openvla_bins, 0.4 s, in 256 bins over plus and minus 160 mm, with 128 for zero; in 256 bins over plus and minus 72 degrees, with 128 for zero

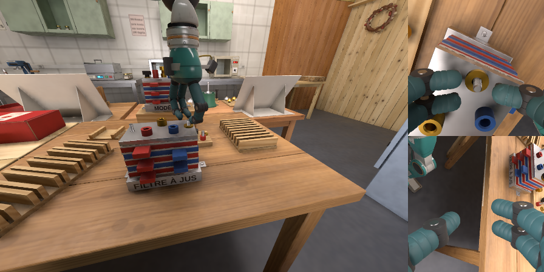R 285 -12 -39, -69 50 53, -28 -86 43, 30, tips 0 -24 145, 12 23 147, -12 23 146. L -38 -37 328, 1 89 45, 56 37 -74, 25, tips 0 22 130, 12 -20 131, -12 -20 131. Base. Head 28 27. Camera 253, 0 -89 -45

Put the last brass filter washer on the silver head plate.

128 128 128 128 128 128 61 128 128 128 128 128 128 128 128 128 131 114 135 128 130 129 62 128 130 128 128 126 128 128 126 128 128 128 128 128 128
